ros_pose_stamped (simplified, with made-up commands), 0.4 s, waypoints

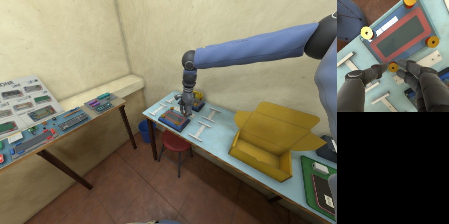R 746 -38 68, 0 -1 -100, 94 35 0, 23, tips 0 -25 176, 15 20 178, -15 20 179. Base. Camera 141 7 581, 76 10 -64, 12 -99 0
pose: {position: {x: 0.7458, y: -0.0376, z: 0.0684}, orientation: {x: 0.568, y: 0.823, z: -0.002, w: 0.001}}
gripper: {position: 0.0229}
thumb: {thumb_x: 0.0000, thumb_y: -0.0251, thumb_z: 0.1765}
index: {index_x: 0.0152, index_y: 0.0205, index_z: 0.1779}
middle: {middle_x: -0.0152, middle_y: 0.0203, middle_z: 0.1786}
base: {forward: 0.0000, left: 0.0000, turn_left: 0.000}

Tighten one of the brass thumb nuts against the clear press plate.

pose: {position: {x: 0.7461, y: -0.0374, z: 0.0939}, orientation: {x: 0.566, y: 0.824, z: -0.001, w: 0.000}}
gripper: {position: 0.0352}
thumb: {thumb_x: 0.0000, thumb_y: -0.0301, thumb_z: 0.1766}
index: {index_x: 0.0152, index_y: 0.0279, index_z: 0.1779}
middle: {middle_x: -0.0152, middle_y: 0.0279, middle_z: 0.1780}
